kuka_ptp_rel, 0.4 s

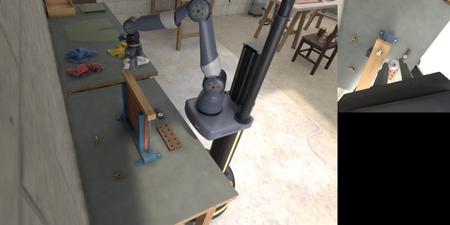R joints 40 26 81 0 73 5, 399 -283 1131, -1 1 -100, -70 -71 0, 29. Torso joints 588. Base. Camera 728 778 1789, -35 -66 -67, -91 42 7

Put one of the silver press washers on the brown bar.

PTP_REL {A1 -2.70, A2 3.84, A3 -7.08, A4 -0.06, A5 2.51, A6 -3.92}
GRIP(0.4)
